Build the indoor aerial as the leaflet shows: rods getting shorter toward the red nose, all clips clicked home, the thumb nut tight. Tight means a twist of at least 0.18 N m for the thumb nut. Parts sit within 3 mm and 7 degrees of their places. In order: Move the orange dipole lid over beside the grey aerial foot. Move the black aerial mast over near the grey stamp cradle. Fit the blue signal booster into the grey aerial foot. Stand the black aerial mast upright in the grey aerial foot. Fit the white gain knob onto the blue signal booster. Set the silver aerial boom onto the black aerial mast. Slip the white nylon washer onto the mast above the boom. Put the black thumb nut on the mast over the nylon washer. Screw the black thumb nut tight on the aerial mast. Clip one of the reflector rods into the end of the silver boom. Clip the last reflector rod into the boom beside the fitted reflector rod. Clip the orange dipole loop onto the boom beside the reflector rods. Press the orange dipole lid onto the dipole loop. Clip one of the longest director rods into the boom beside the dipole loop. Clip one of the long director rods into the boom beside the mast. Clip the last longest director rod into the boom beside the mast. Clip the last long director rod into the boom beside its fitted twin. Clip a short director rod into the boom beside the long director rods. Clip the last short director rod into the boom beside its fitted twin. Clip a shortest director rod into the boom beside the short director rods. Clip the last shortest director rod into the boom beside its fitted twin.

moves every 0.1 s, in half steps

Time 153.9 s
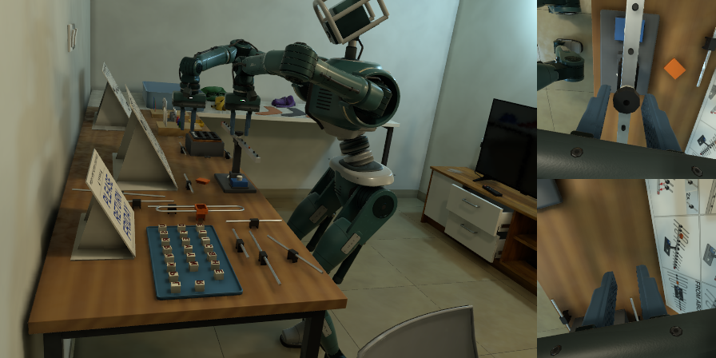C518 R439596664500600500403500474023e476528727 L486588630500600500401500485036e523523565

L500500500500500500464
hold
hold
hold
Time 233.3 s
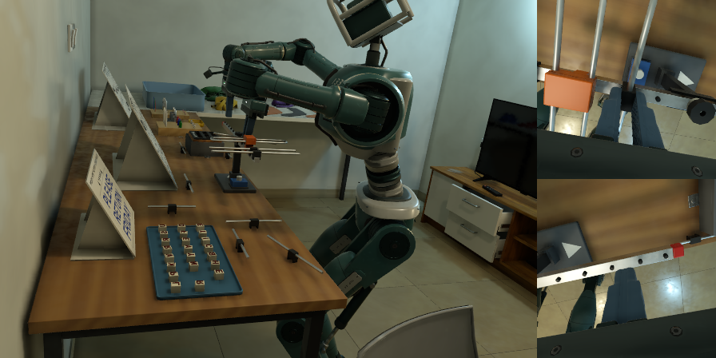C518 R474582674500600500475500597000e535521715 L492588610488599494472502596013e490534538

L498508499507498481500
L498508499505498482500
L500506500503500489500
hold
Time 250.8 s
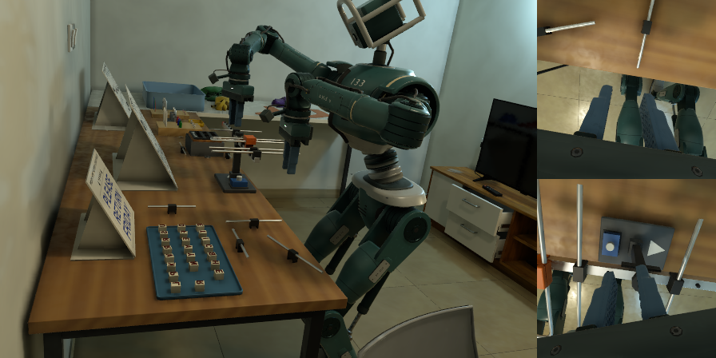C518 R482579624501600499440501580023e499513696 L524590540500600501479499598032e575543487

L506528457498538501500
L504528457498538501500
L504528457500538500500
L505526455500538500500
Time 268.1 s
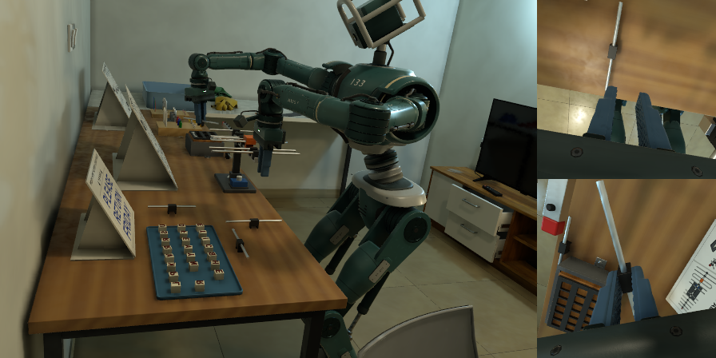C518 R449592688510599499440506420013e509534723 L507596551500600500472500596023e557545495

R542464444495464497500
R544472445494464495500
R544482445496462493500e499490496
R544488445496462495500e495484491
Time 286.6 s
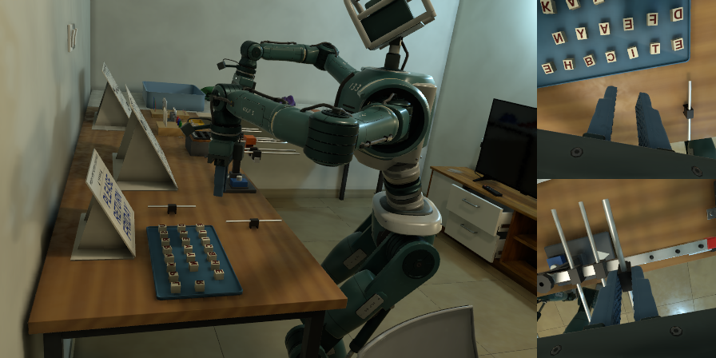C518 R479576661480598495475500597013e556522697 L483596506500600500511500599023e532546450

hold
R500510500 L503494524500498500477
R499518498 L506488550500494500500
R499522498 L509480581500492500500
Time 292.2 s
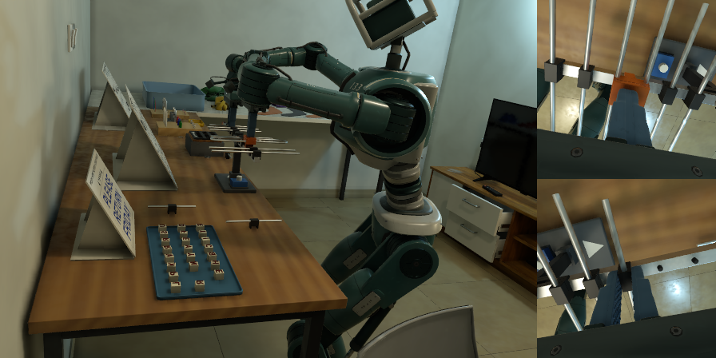C518 R478589661500600499475501597013e544523691 L495581596499600500473500596000e498535522

R500534500
R500526500
R500518500 L496502501
R500512500
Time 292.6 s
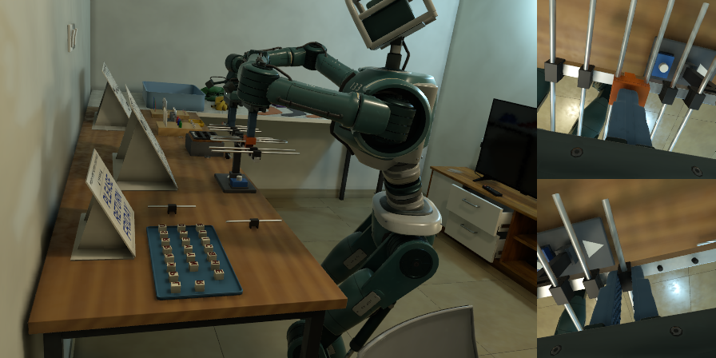C518 R478589661500600499475501597013e544523691 L495581596500600500473500596000e498535522

R500506500
R500504500
hold
hold
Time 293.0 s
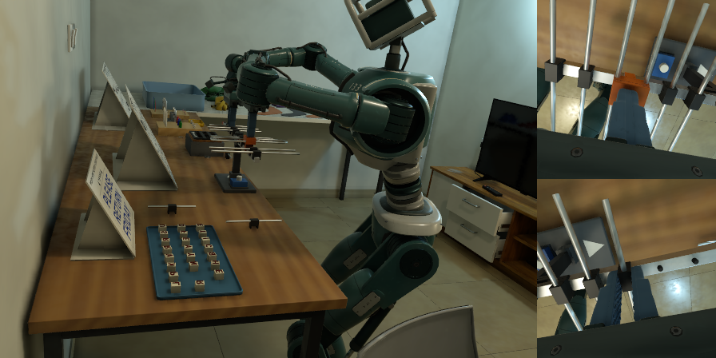C518 R478589661500600499475501597013e545523691 L495581596500600500473500596000e498535522

R500504500500500500510
R500504500500500500509
hold
hold
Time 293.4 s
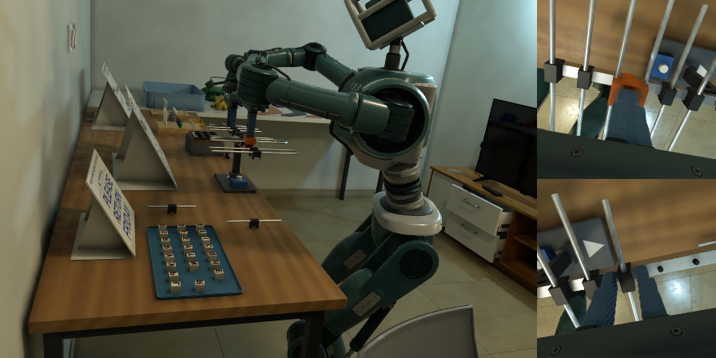C518 R478589661500600498475502597023e545523692 L495581596500600500472500596000e498535522

hold
hold
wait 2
R499476498 L494484493
R501454489 L484470480
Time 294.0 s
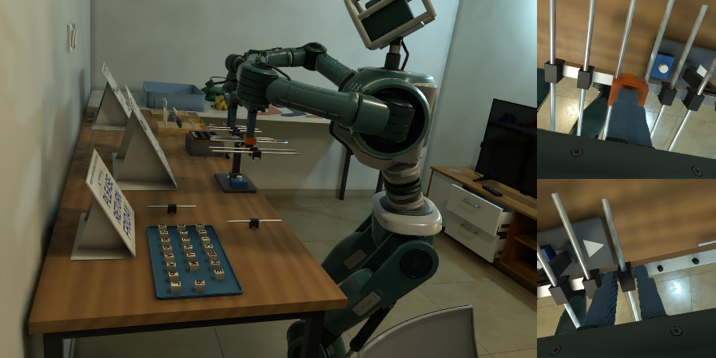C518 R478588661500600498475502597022e545523692 L495580596500600500473500596000e498534522

R509448454 L461480451
R520458417502498499510e487468477 L441502426
R524472397e478466469 L432518411
R526484390e473468464 L432522410
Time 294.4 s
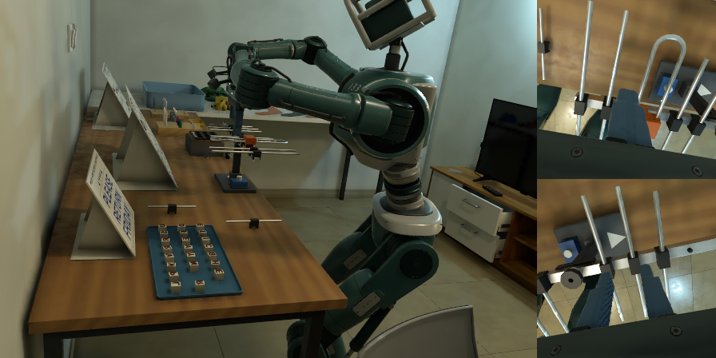C518 R480579649500600499474501597031e543517687 L486578585500600500472500596000e497535510

R528490388e467472460 L432522411
R527492386498498501500e466474454 L430522410
R525492386e464474448 L430524410499500502500
R528490388500498500500e462474440 L430524410
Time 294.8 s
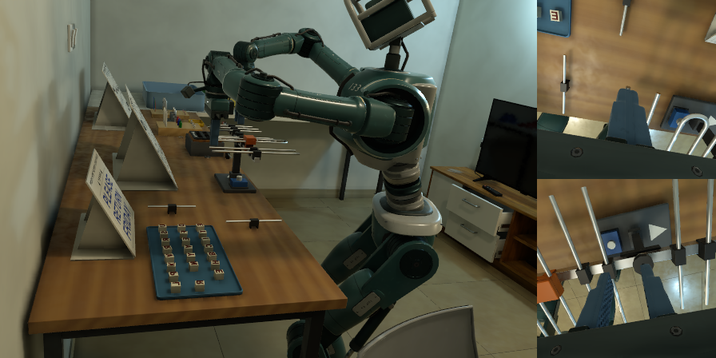C518 R486577623500600499474501596032e535511678 L470584564500600500473500596000e499539495

R528490388e462474434 L432522411
R528494388e462476428 L435520415
R525496386e463480423 L446516430
R525500386498498501500e466484418 L461512451
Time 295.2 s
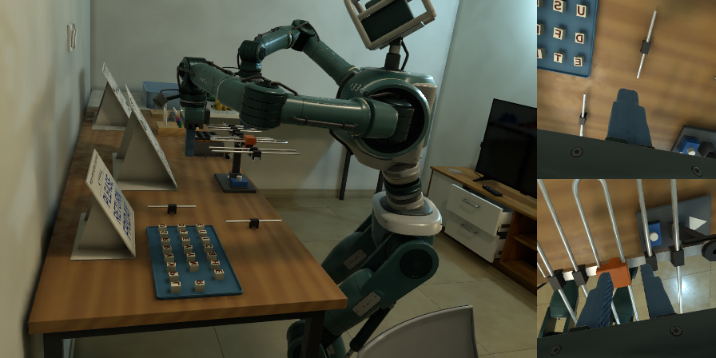C518 R492575599500600500473500596032e527505662 L457587547500600500473500596000e502541487

R528510388e466490414 L480508475
R526518390500498500500e469496409 L493502492
R526526390500498500500e470502405
R525532393e474510405
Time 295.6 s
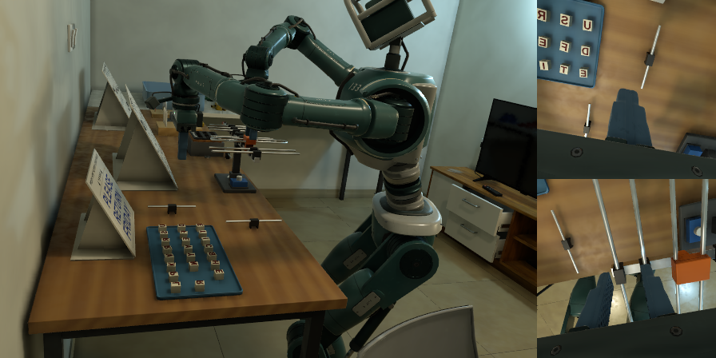C518 R497578575500600500472500596032e520504643 L454588543500600500473500596000e502541486

R522552404498498501500e476520411
R520572417
R517588430
R515594437
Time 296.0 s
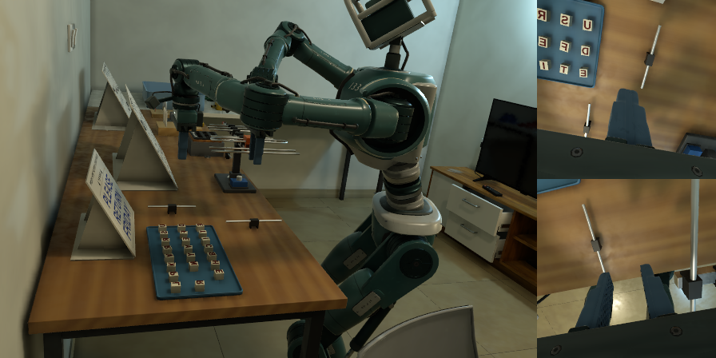C518 R501592557500600500471500596032e515511625 L454588543500600500473500596000e502541486

R516596439e487552427
R514592442500498500500
R511576453e492556450
R508554464499498502500e491554469
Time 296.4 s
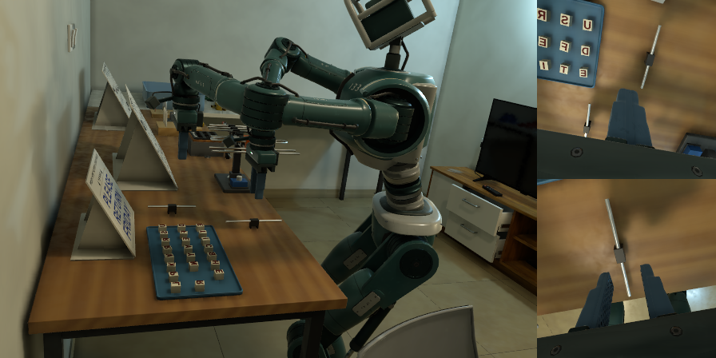C518 R504611545501600501470500595032e513523611 L454588543500600500473500596000e502541486

R505528482
hold
R500500500
hold
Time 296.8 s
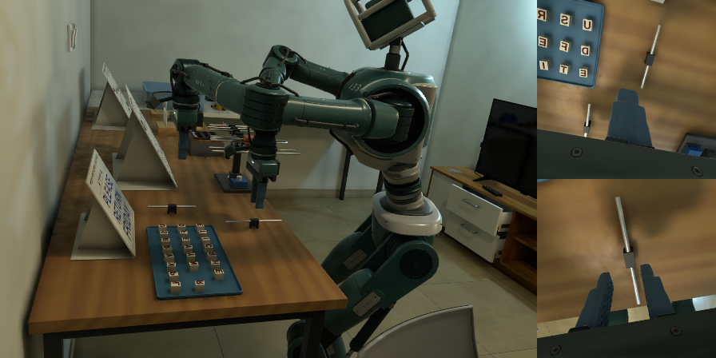C518 R504614543500600500470500595032e512527609 L454588543500600500473500596000e502541486

R498504501
R499522504499504498500e493524504
R500544506499508498500e488544510
R500554506e487558512
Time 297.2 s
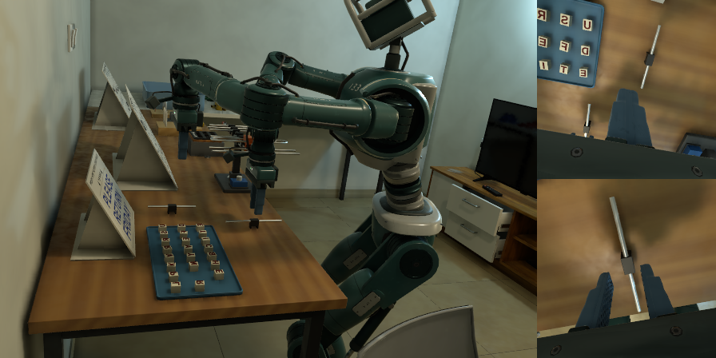C518 R504620544501600500473500596032e511531610 L454588543500600500473500596000e502541486

R501552502e490558509
R500536500e495540504
R498522501
R498510501
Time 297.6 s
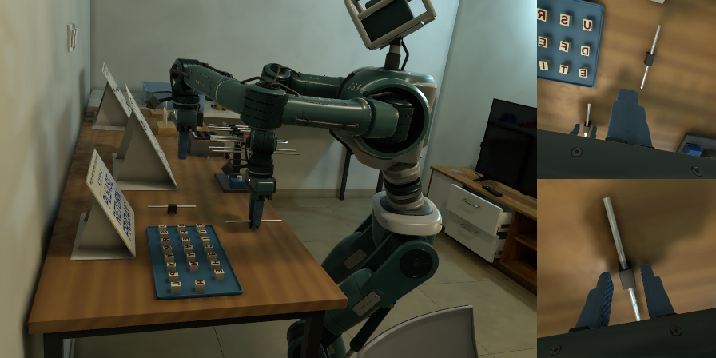C518 R504627544500600500474500596032e510540611 L454588543500600500473500596000e502541486

Re499512502
hold
hold
hold
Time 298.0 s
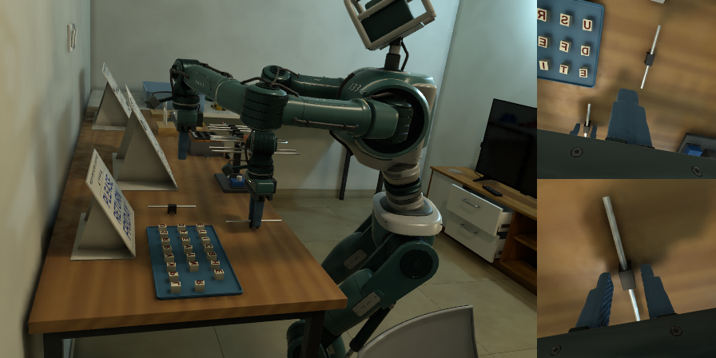C518 R504628544501600500474500596032e509541611 L454588543500600500473500596000e502541486

R500500500498500501468
hold
hold
hold
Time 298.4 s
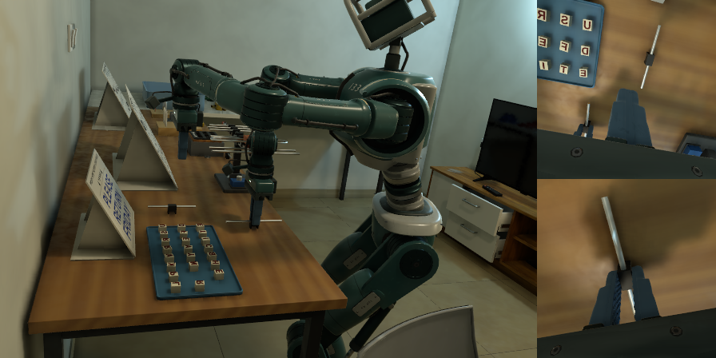C518 R504628544500600499474501596014e509541612 L454588543500600500473500596000e502541486

hold
hold
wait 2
R500478500
R499452504
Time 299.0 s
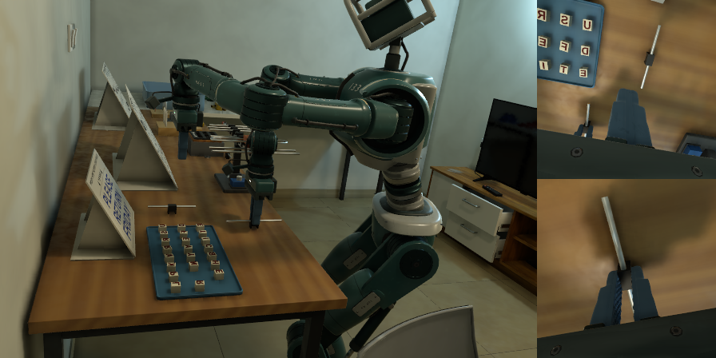C518 R504626544500600500474501596013e509541612 L454588543500600500473500596000e502541486

R495424518501502502500
R493408533
R491402546501500502500
R489404553e506440563
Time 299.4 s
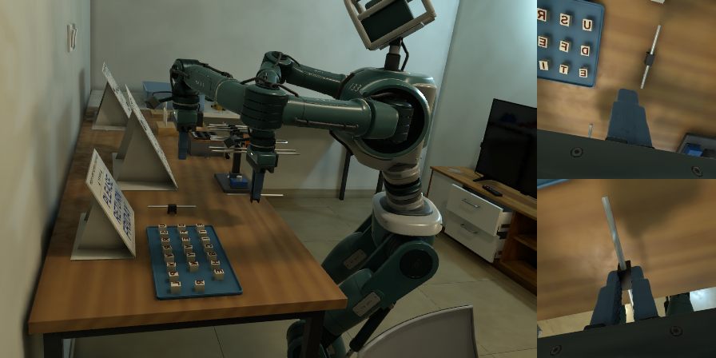C518 R503608550499600499474500597013e509530621 L454588543500600500473500596000e502541486

R485406556501500502500e512438561
R485408556
R488408558501500502500
R486410560
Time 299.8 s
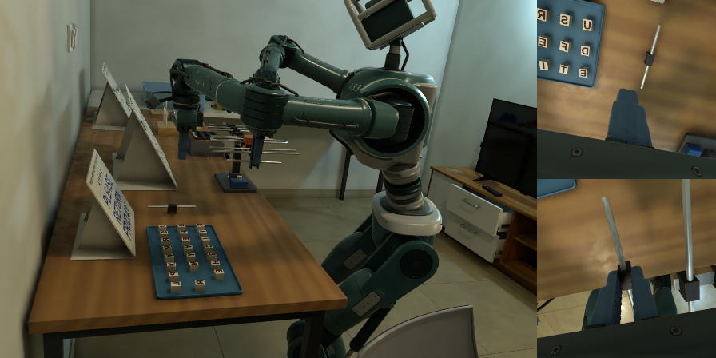C518 R500588562497600499474500597013e512518635 L454588543500600500473500596000e502541486

R483422572501500502500
R479438585501502504500e529470579
R478456596499502504500e534480588
R475468601499500504500e536492594 L501500504
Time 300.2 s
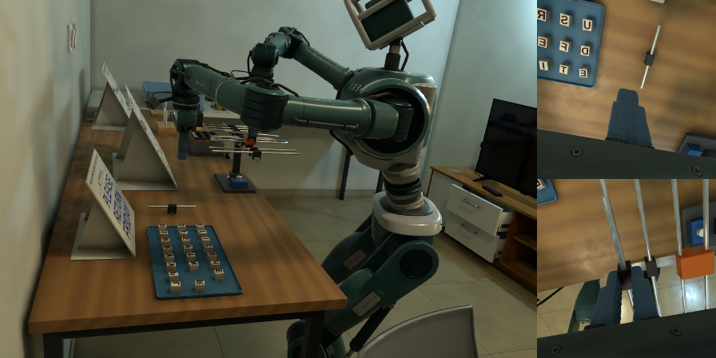C518 R497574579494600498474500597013e518512652 L454588543500600500473500596000e502541486

R475478605499500504500e538504593 L511494518
R475486607499500504500e543510590 L528490538
R477496607499500504500e546516585 L545484562
R475502607499500504500 L558478579
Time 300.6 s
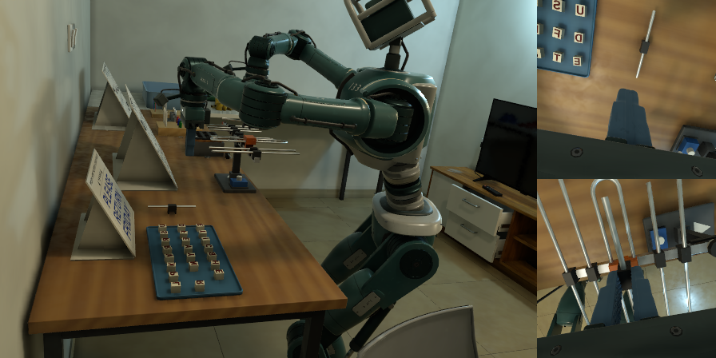C518 R492571599491600497474501597013e527514671 L458587549500600500473500596000e501540489

R474506610501500504500 L563476588
R476508609501502504500 L565476587500502500500
R475508607499502504500 L565476587e488480558
R475508607500500506500 L565476587501502498500e490480559
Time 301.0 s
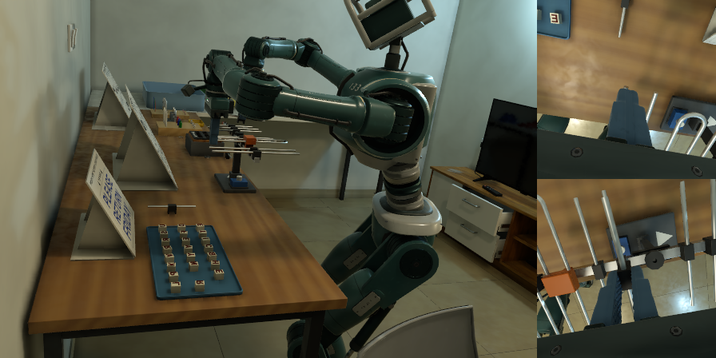C518 R487573625488599497475500597013e538521686 L473582569499600500473500596000e499537499

R476508609499500504500 L565476587e492480565
R475508607499500504500 L565476587
R475508607499500504500 L563476588500502500500
R475510607500500506500e546520530 L560478583
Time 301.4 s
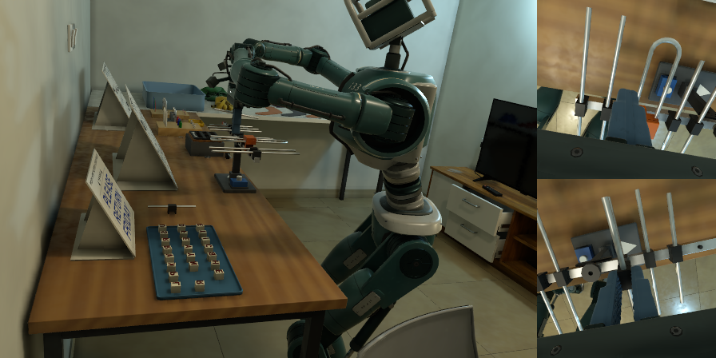C518 R482575647484599495474500597013e549527695 L486577587500600500474500597000e497533514

R475512607 L549482567
R477514600499502504500 L537486548502500499500
R482522574 L520494525
R489526547501500504500 L507498508
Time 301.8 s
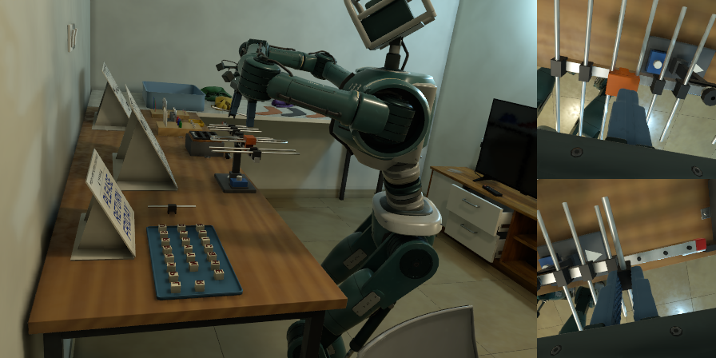C518 R478578668481598494475501597013e556531700 L494574598500600500475500597000e498532524

R494518523
hold
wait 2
R499500498
hold
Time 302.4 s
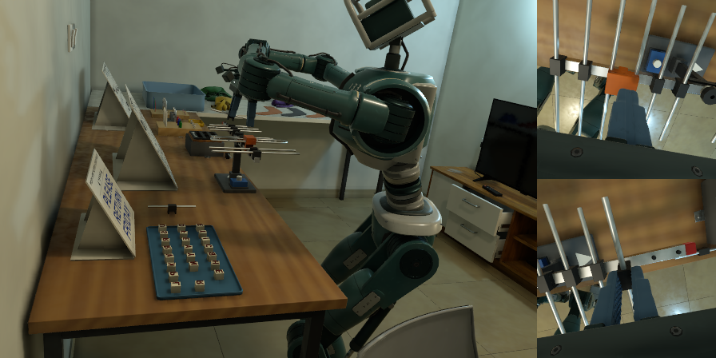C518 R477580670480598495475499597013e557532700 L494574598500600500475500597000e498532524

R499500496
hold
hold
hold
R499512502498500501500 L501510498500498500500
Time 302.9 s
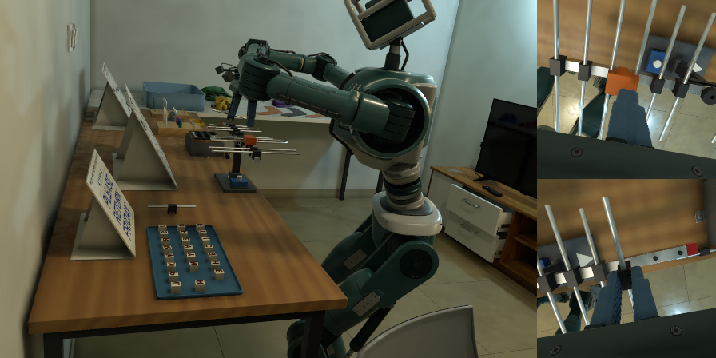C518 R477580670480598495475499597013e556532700 L494574598500600500475500597000e498532524

R499524502496500501500 L503520495
R501528502 L502524493500496500500
R500524500 L502522493500496500500
R500518500 L501520496
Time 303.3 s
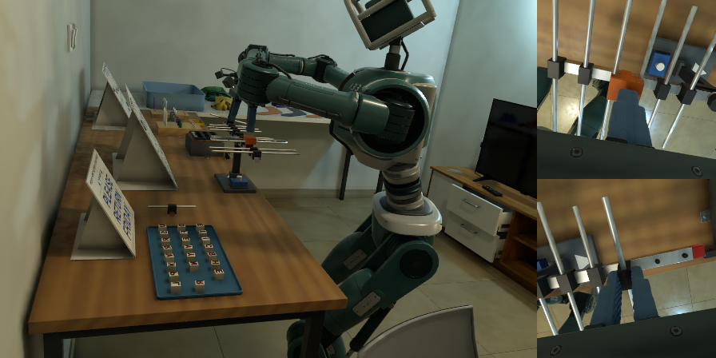C518 R477585670480598494475501597013e557534701 L495578597500600500472500596000e498534522

R498514501 L502520499
R496508499 L500514500
R493504498499500498500 L500508500
R493502498500500494500
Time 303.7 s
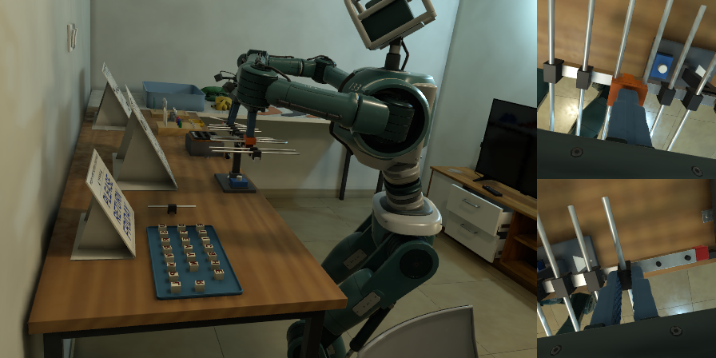C518 R476587670481598494475501597013e556534700 L495581596500600500472500596000e498536522

R493502498504500491500 L500502500
R495504497504500486500
R496506499505500482500
R498508499505500480500e462486478
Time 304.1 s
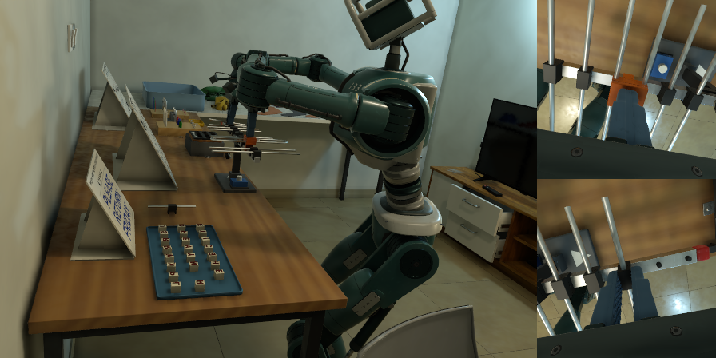C518 R476588670491600496475501597013e550533697 L495581596500600500472500596000e498536522

R498510499505500482500
R498506499505500488500
R500506500
hold
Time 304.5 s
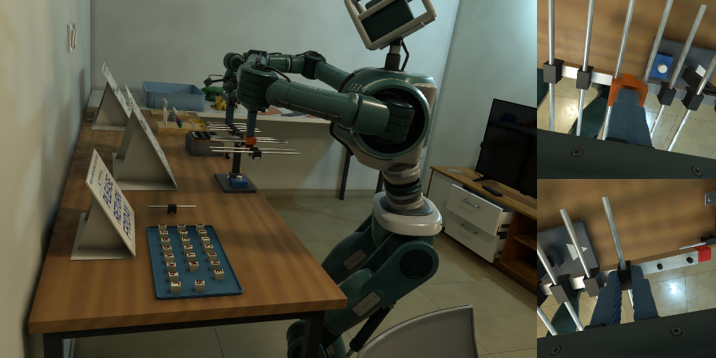C518 R475589670500600499475501597013e545531694 L495581596500600500472500596000e498536522

hold
R500512500 L500504500
R500518500 Le501494502
R500524500 L500506500
R500530500 L498508501
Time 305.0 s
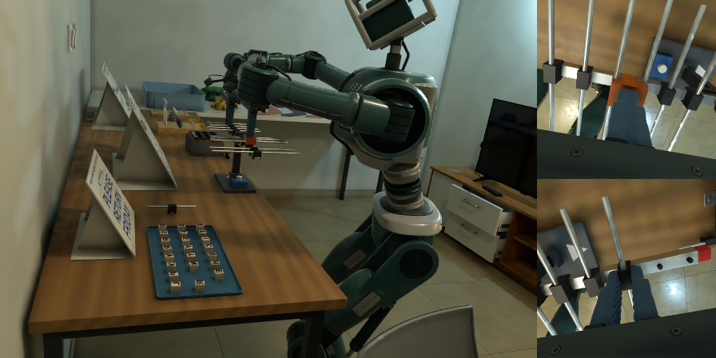C518 R475589670499600499475500597013e546531694 L495581597499600500472499596000e498535522

R500534500
R500534500 L500510500
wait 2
R500526500 L498508501
R500518500 L498506501
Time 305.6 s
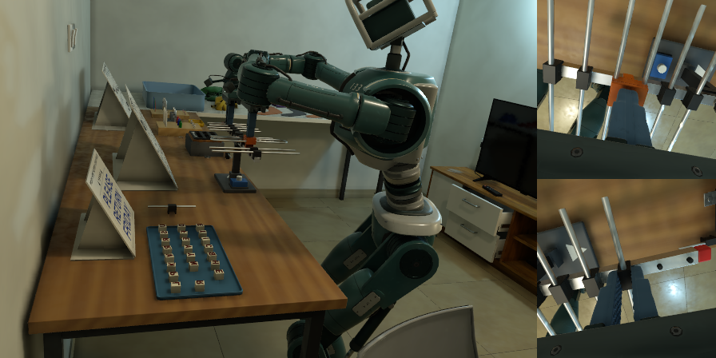C518 R476589670499600499475500597013e546532694 L495581596499600501472499596000e498535522

R500510500 L500504500
R499504498
hold
L500502500
R500504500
hold
R500504500499500498510
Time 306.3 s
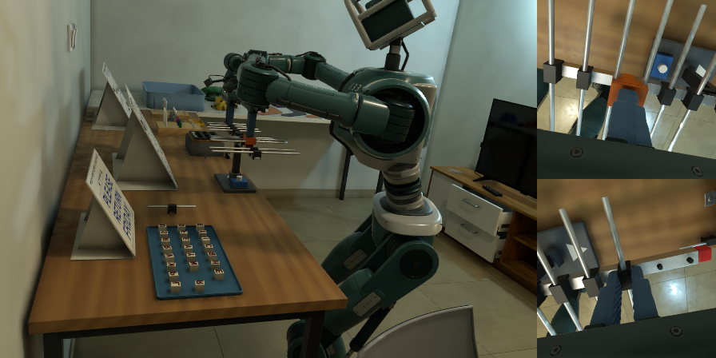C518 R476589670500600499475501597013e546532695 L495581596500600500472500596000e498535522

hold
hold
hold
hold
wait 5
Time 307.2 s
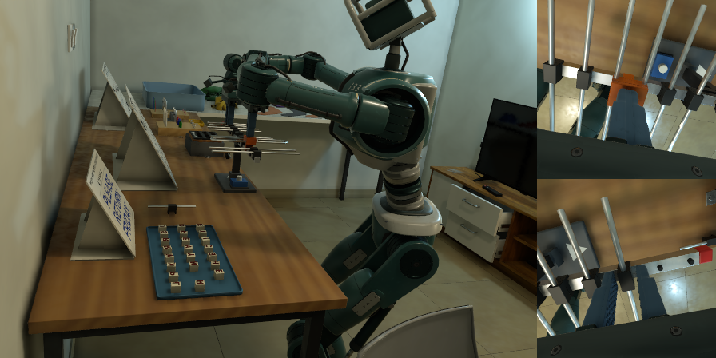C518 R476589670500600499475501597023e546532694 L495581596500600500472500596000e498535522

R499478502500498500500
R495458504500494500509
R478460509500482500500
R463478515500472500500
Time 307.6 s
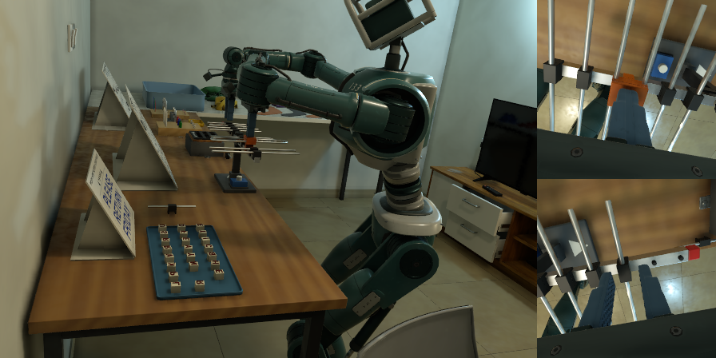C518 R474583671500600499469501595032e544530693 L495581596500600500472500596000e498535522

R453494518500464500500 L498502501
R452502520500462500500e465494473
R452508520502462499500e462496469
R456508521502462499500
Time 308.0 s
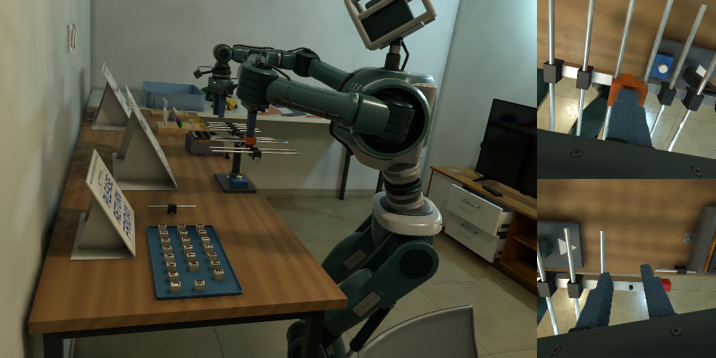C518 R464583675501600499446501584032e537529688 L495581596500600500472500596000e498535522

R466510525500460500500
R473510529500460500500
R482510530500462500500
R489510532500462500500
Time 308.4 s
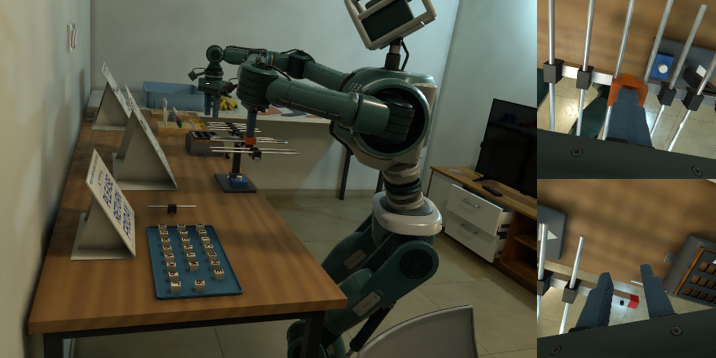C518 R458585681501600499424501565032e532532684 L495581596500600500472500596000e498535522

R496510535500462500500
R497510534501460502500
R497510534501462502500
R496512535500462500500
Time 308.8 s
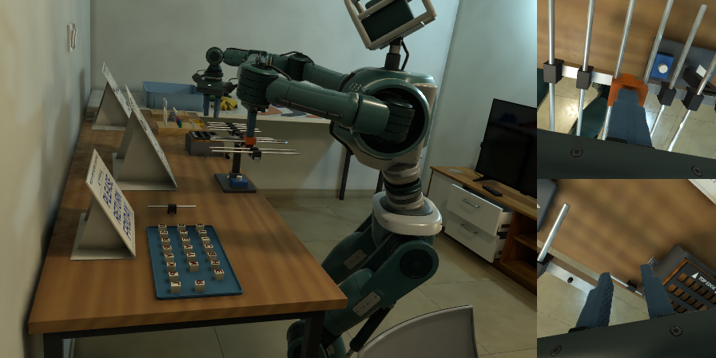C518 R458587688500600500409500542032e532534684 L495581596500600500472500596000e498535522

R498512536499462498500
R502512537500460500500
R516520539500462500500
R529534543500464500500e527508528
